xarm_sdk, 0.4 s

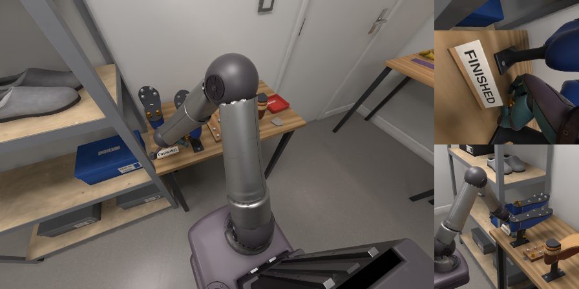R 532 70 3, 4 -54 -84, 97 22 -9, 18, tips 17 24 106, 17 71 108, 6 43 74, -10 40 66, -22 40 59. Base. Camera 10 124 626, 56 -25 -79, -40 -91 0
arm.set_servo_cartesian([532.0, 70.5, 3.0, -173.6, 32.0, 106.2])
arm.set_gripper_position(159)
arm.move_thumb(17.3, 24.2, 106.0)
arm.move_index(16.7, 70.9, 107.8)
arm.move_middle(6.4, 43.5, 74.1)
arm.move_ring(-9.9, 40.2, 66.0)
arm.move_little(-21.6, 39.5, 59.0)
base.move(0.0, 0.0, 0.0)

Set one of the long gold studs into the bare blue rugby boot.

arm.set_servo_cartesian([541.7, 65.3, 4.2, -175.4, 32.6, 104.2])
arm.set_gripper_position(157)
arm.move_index(16.4, 70.7, 107.6)
arm.move_middle(6.4, 43.5, 74.2)
arm.move_ring(-9.9, 40.2, 65.8)
arm.move_little(-21.0, 39.5, 58.4)
base.move(0.1, -0.1, 0.0)
